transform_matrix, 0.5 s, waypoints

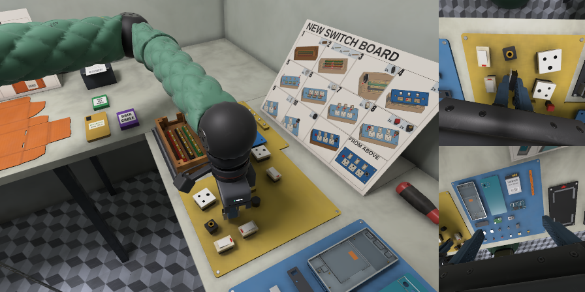R 703 -315 233, 0 0 -100, 0 -100 0, 110. L 584 25 44, 0 0 -100, 22 98 0, 12. Base. Camera 459 -242 489, 28 69 -67, 90 -42 -6
right matrix: 1.000 -0.001 -0.003 0.703 -0.001 -1.000 0.001 -0.315 -0.003 -0.001 -1.000 0.233; gripper: 0.110
left matrix: -0.976 0.216 -0.002 0.584 0.216 0.976 0.000 0.025 0.001 0.000 -1.000 0.044; gripper: 0.012
base: 0.000 0.000 0.000

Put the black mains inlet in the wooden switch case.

right matrix: 1.000 -0.001 -0.001 0.703 -0.001 -1.000 0.000 -0.314 -0.001 0.000 -1.000 0.234
left matrix: -0.986 0.165 0.001 0.582 0.165 0.986 0.001 0.126 -0.001 0.001 -1.000 0.090; gripper: 0.000
